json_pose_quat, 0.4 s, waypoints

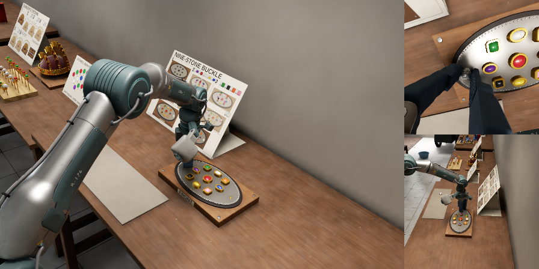R 709 109 50, -1 -1 -100, -70 -71 1, 23. Base. Camera -77 -452 785, 71 46 -54, 58 -81 7
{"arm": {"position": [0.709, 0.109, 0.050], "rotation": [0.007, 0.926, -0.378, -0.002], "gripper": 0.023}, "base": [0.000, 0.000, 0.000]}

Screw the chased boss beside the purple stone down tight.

{"arm": {"position": [0.707, 0.114, 0.049], "rotation": [0.009, 0.827, -0.562, -0.005], "gripper": 0.016}}
